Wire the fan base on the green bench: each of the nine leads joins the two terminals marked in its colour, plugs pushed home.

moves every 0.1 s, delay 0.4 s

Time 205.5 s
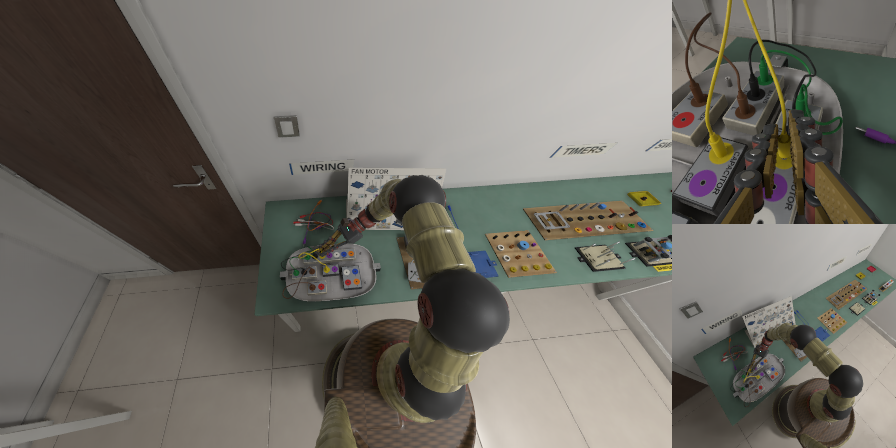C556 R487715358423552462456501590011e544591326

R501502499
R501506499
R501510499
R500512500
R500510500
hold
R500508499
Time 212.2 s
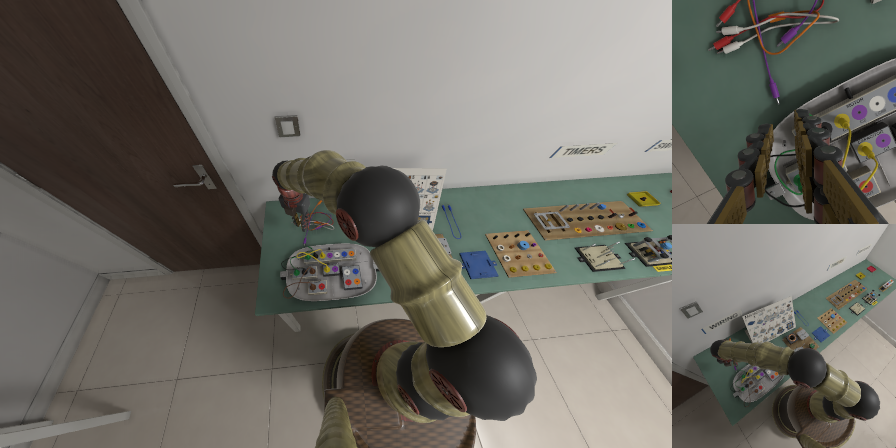C556 R466685374502600504596500472021e516559298

Re499517500
hold
hold
hold
hold
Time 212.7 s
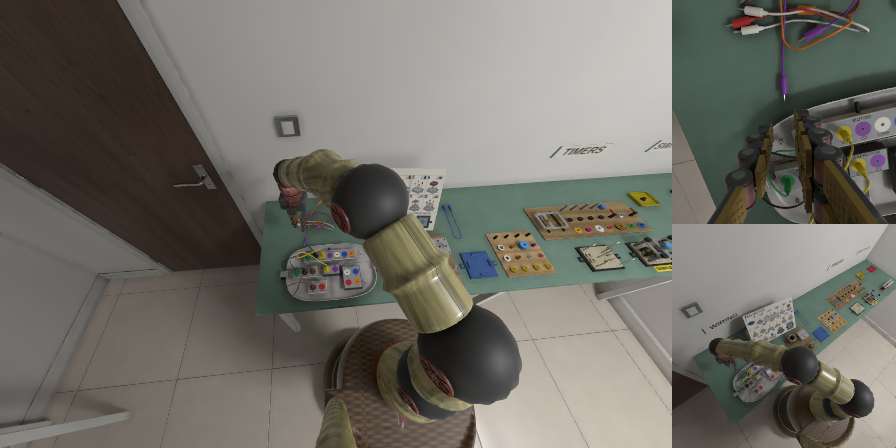C556 R464689375500600500600500491021e514562301

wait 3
R501505500
R502513502
R502527506
R502537511
R502547512500499500500
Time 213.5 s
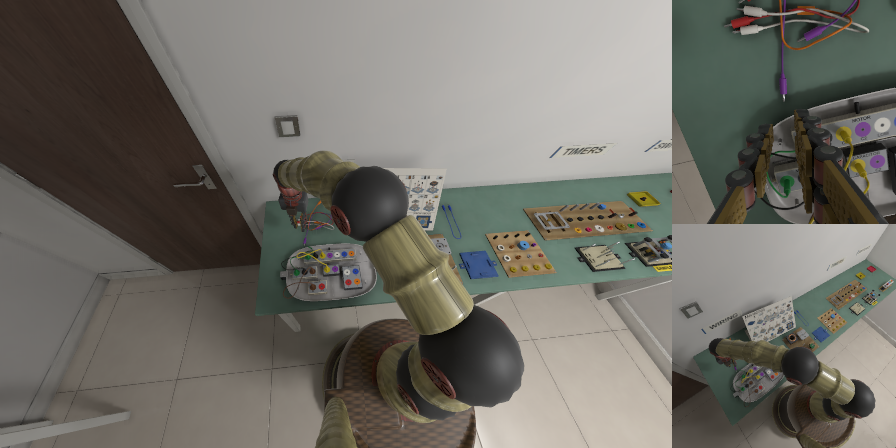C556 R464689375500600500600500491021e514563301

R503549513
R503545511501499501500
R502540509
R501532505
R501525502
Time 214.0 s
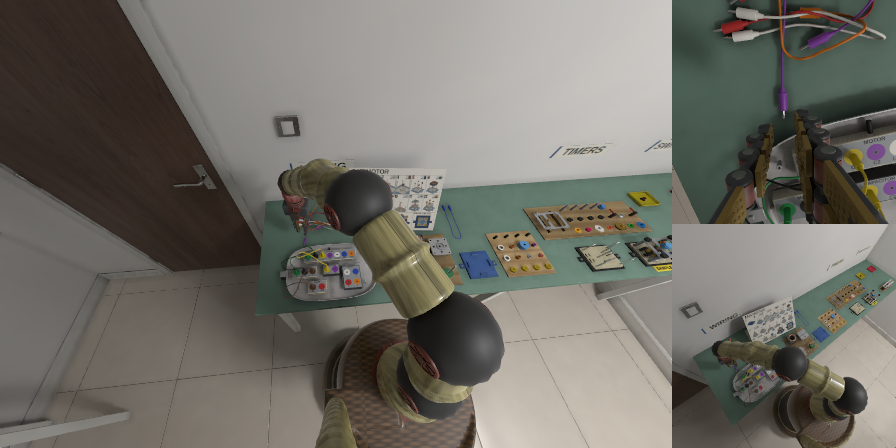C556 R464705380501600499600499491021e510572309

R501517500
R501511499
R501505499
hold
hold
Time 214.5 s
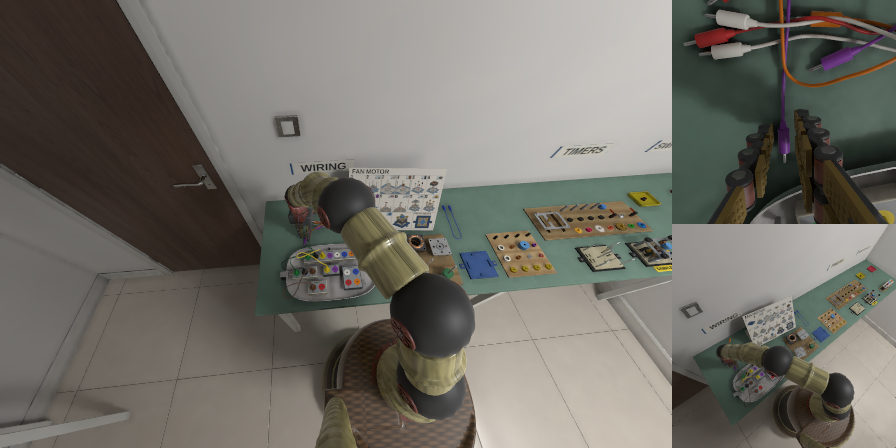C556 R465725383500600499600500492021e507584317

R501499499500500500490
hold
hold
hold
hold
hold
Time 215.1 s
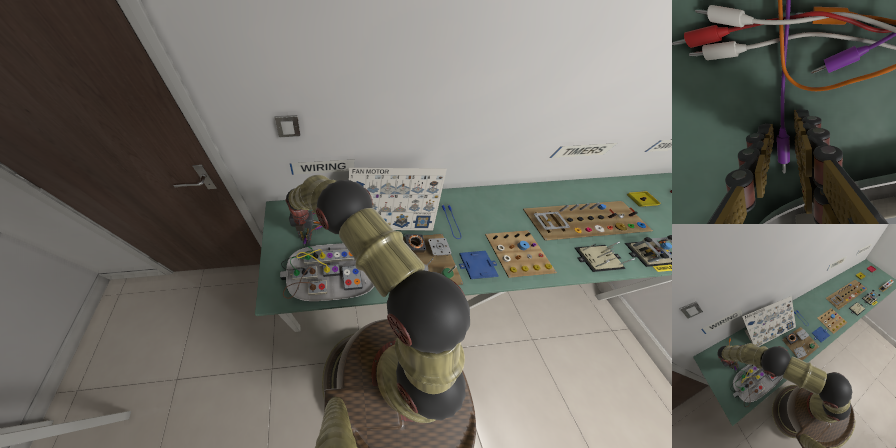C556 R465729384500600500600500492021e506587318

R501498499500500500497
hold
Re502512495
Re503512495
R501495499
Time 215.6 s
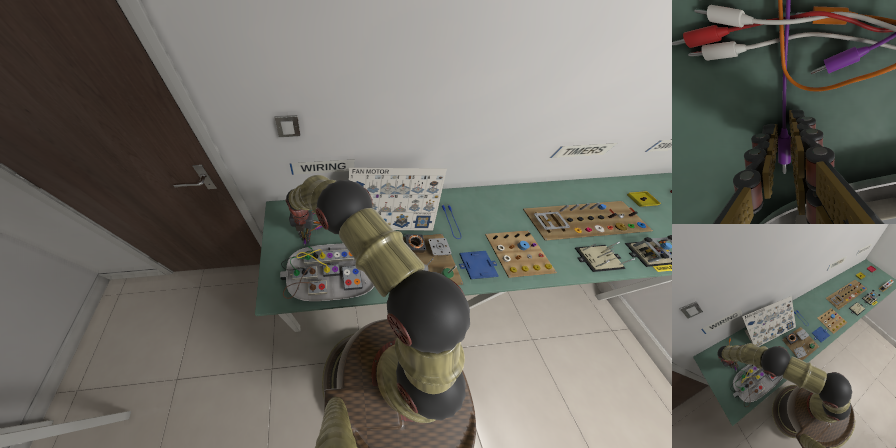C556 R465729383500600500600500492012e506587318

R501490499
R501482499
R501475499
R501475499
R501482499
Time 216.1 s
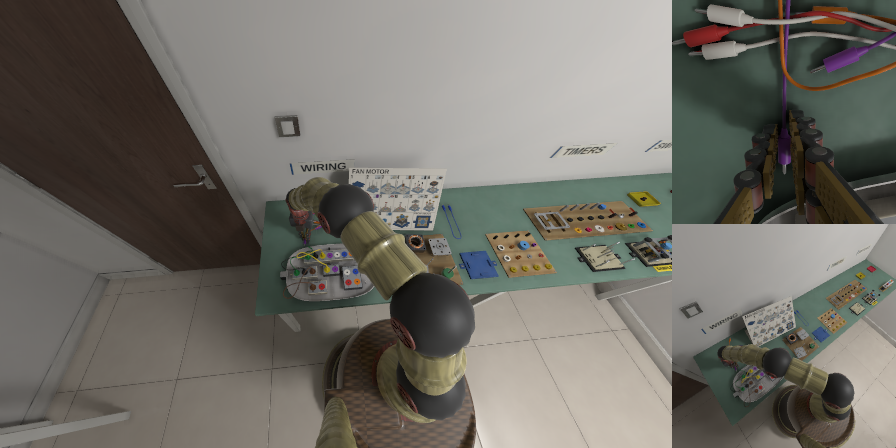C556 R465728383500600500600500492011e507588317

R501490499
hold
hold
hold
hold
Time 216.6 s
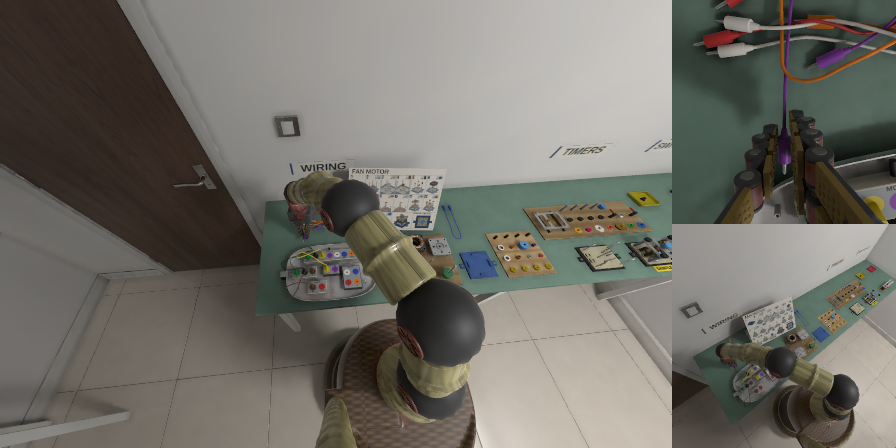C556 R465719384500600500600500492011e508582314

hold
hold
R501497499
hold
hold
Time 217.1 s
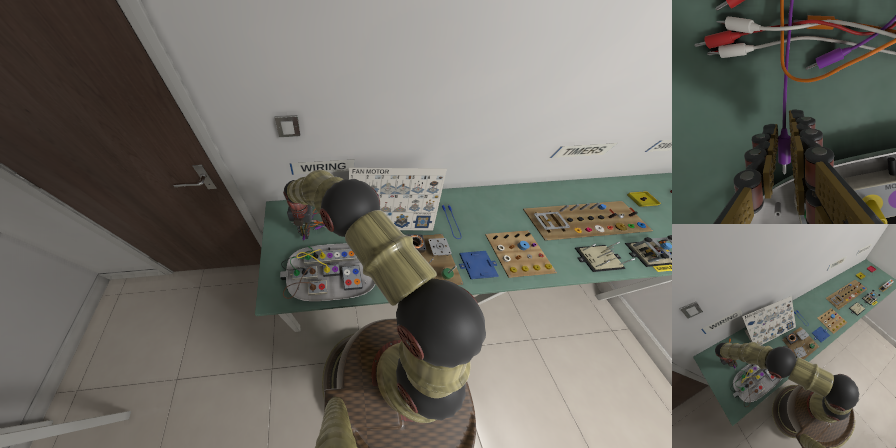C556 R465718383500600500600500492011e509582314

hold
R500491500
R500482500
R501468501
R502459502500501500500
R501451506500505501500
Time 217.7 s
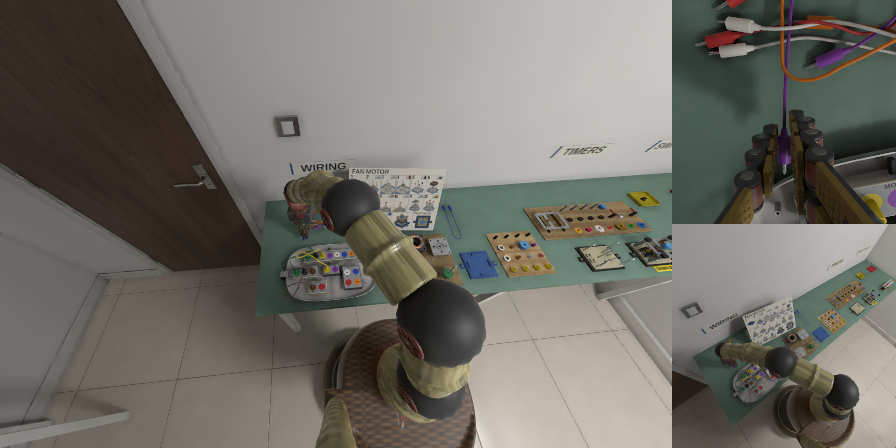C556 R465718383500600500600500492011e509582314

R501449509500509500500
R501447513500514500500
R501447514500517500500
R501446515500518500500
R501446514499519500500
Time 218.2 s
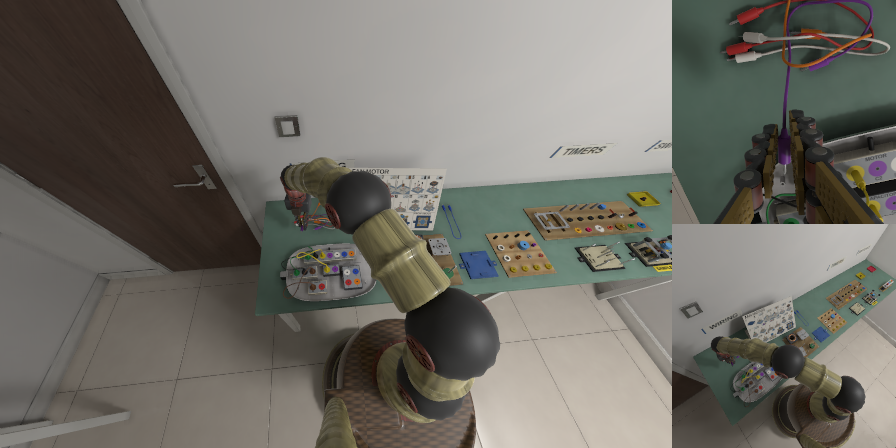C556 R465699386499600500599501487011e511573310

R501446514499520500500
R501445513500520500500
R501445512500521500500
R501445510500522500500
R501445510500523500500
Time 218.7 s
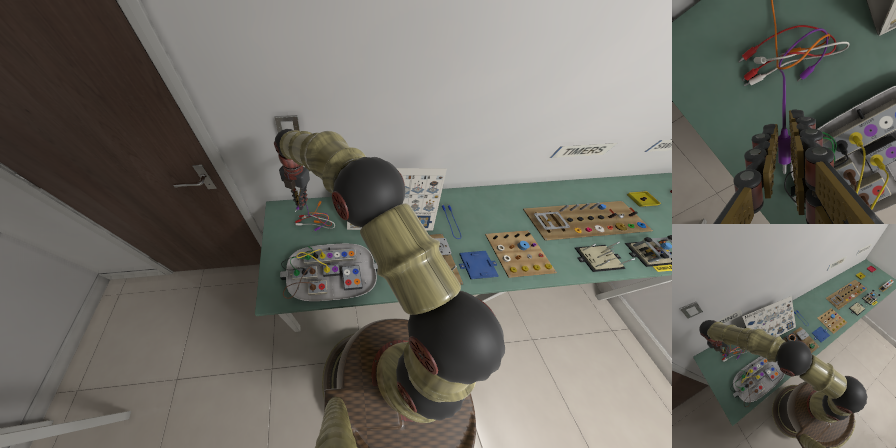C556 R465672394500600500590500457011e515565308

R501445509500523500500
R502444509500524500500
R502445508500524500500
R501447508500523500500
R501450507500521500500
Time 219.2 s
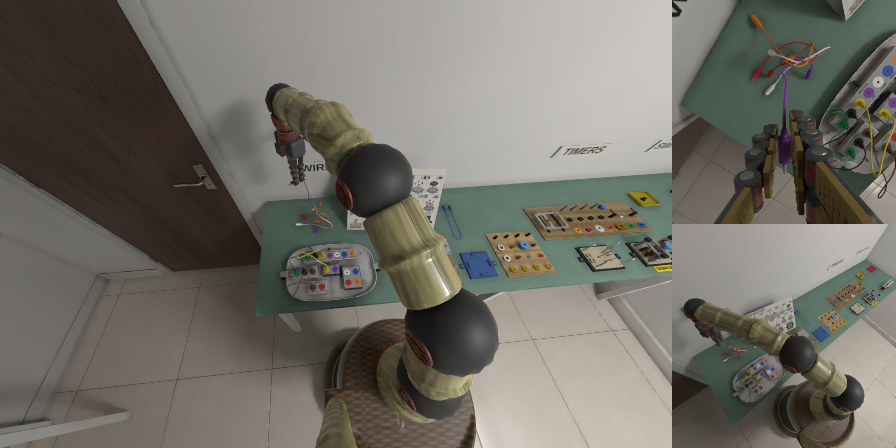C556 R464645400500600501567501426011e516559308

R501457506499518500500
R501466505500515500500
R501478503500510500500
R502486500500506500500
R502492499
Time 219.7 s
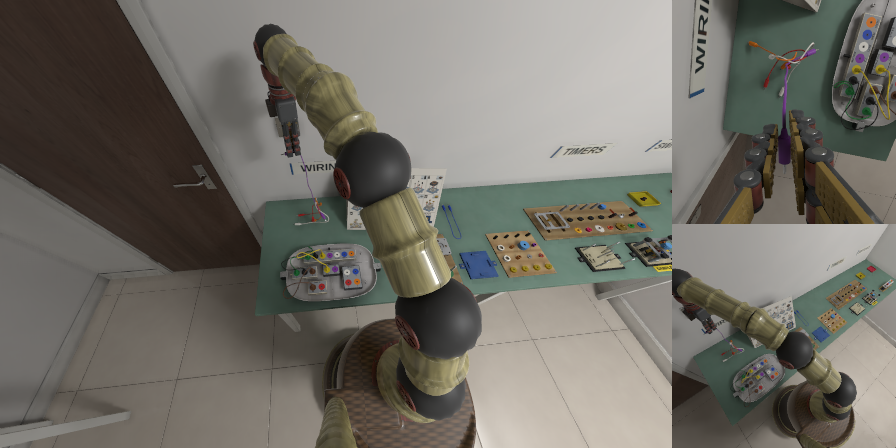C556 R464618405500600501532501405011e515556311

R502496498500501500500
hold
hold
hold
hold
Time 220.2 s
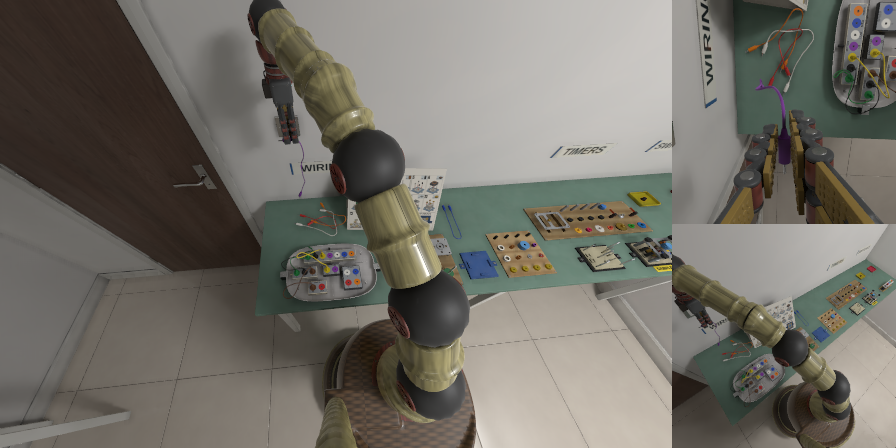C556 R464609407500600500518500402011e514558314

hold
hold
R502499498
hold
hold
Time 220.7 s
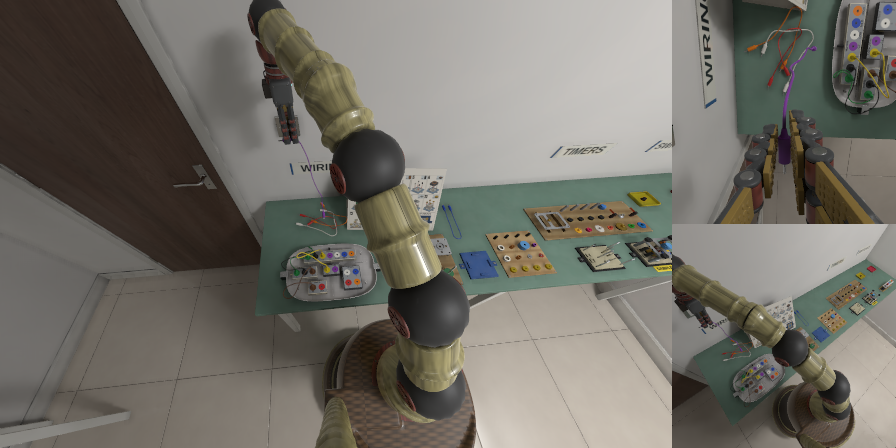C556 R464609407501600500518500402011e514558314

hold
hold
hold
hold
hold
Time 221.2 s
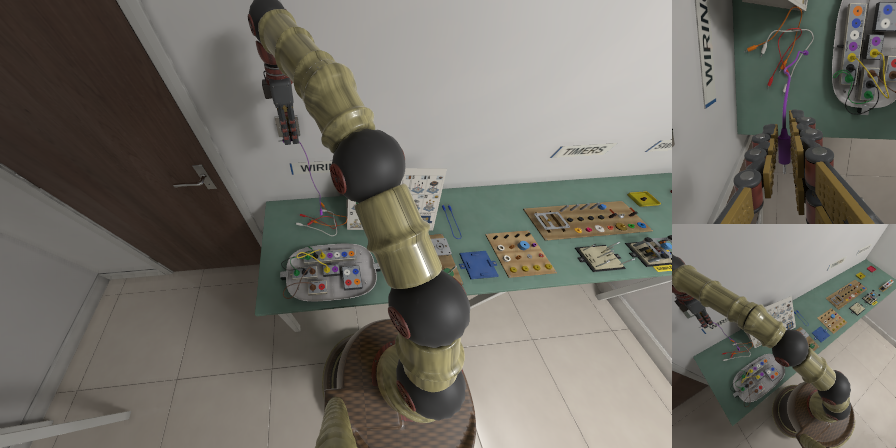C556 R464610407501600500518500402011e514557314

hold
hold
hold
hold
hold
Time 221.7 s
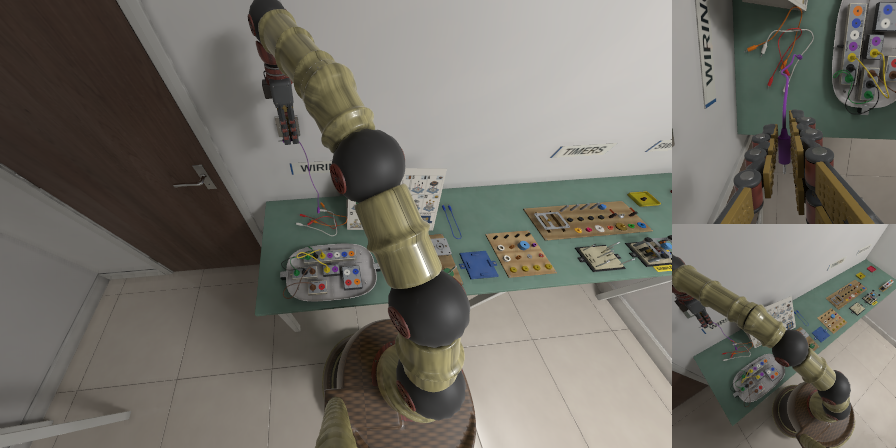C556 R464610407501600500518500402011e514557314

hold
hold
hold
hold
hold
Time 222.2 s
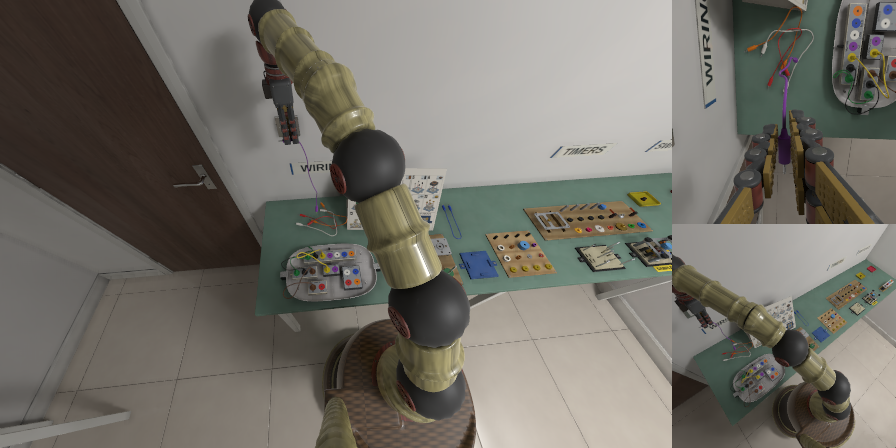C556 R464610407501600500518500402011e514557314

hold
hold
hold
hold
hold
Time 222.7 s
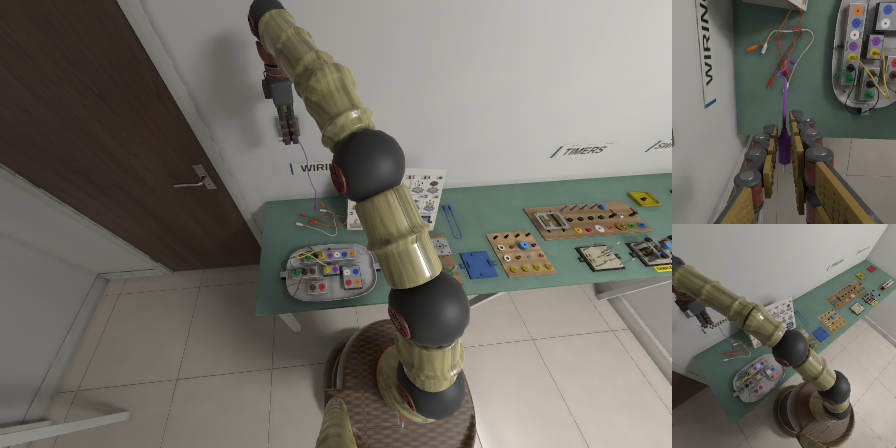C556 R464610407501600500518500402011e514557314

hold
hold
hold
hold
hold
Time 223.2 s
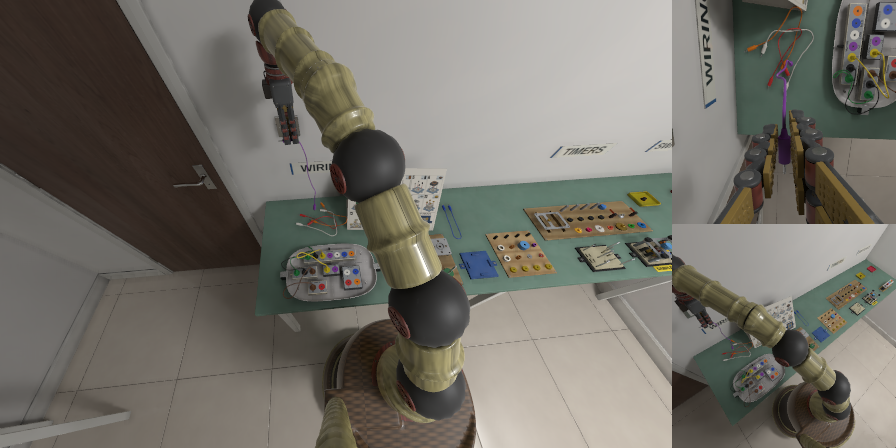C556 R464610407501600500518500402011e514557314

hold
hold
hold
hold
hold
